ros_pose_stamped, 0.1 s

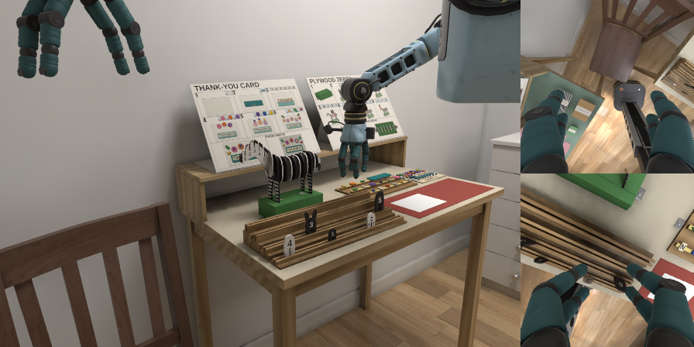R 334 -370 154, 0 0 -100, -9 -100 0, 51, tips 19 -33 131, 19 34 131, -19 34 131, -19 -34 131. L 497 319 447, 0 0 -100, 0 -100 0, 112, tips 19 66 131, 19 -66 131, -19 -66 131, -19 66 131. Base. Camera 107 634 427, 45 -85 -26, -89 -45 -4
right_pose: {position: {x: 0.3345, y: -0.3698, z: 0.1536}, orientation: {x: -0.999, y: 0.045, z: -0.002, w: 0.000}}
right_gripper: {position: 0.0509}
right_thumb: {thumb_x: 0.0186, thumb_y: -0.0335, thumb_z: 0.1315}
right_index: {index_x: 0.0186, index_y: 0.0337, index_z: 0.1308}
right_middle: {middle_x: -0.0186, middle_y: 0.0340, middle_z: 0.1314}
right_ring: {ring_x: -0.0186, ring_y: -0.0341, ring_z: 0.1307}
left_pose: {position: {x: 0.4969, y: 0.3191, z: 0.4470}, orientation: {x: 1.000, y: 0.000, z: -0.001, w: 0.001}}
left_gripper: {position: 0.1117}
left_thumb: {thumb_x: 0.0186, thumb_y: 0.0661, thumb_z: 0.1310}
left_index: {index_x: 0.0186, index_y: -0.0661, index_z: 0.1310}
left_middle: {middle_x: -0.0186, middle_y: -0.0661, middle_z: 0.1310}
left_ring: {ring_x: -0.0186, ring_y: 0.0661, ring_z: 0.1310}
base: {forward: 0.0000, left: 0.0000, turn_left: 0.000}

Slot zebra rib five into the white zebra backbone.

right_pose: {position: {x: 0.2817, y: -0.3813, z: 0.1279}, orientation: {x: -0.983, y: 0.181, z: 0.002, w: 0.003}}
right_gripper: {position: 0.0514}
right_index: {index_x: 0.0186, index_y: 0.0338, index_z: 0.1307}
right_middle: {middle_x: -0.0186, middle_y: 0.0338, middle_z: 0.1314}
right_ring: {ring_x: -0.0186, ring_y: -0.0338, ring_z: 0.1307}
left_pose: {position: {x: 0.4970, y: 0.3192, z: 0.4470}, orientation: {x: 1.000, y: 0.000, z: -0.001, w: 0.000}}
base: {forward: 0.0000, left: 0.0001, turn_left: 0.000}
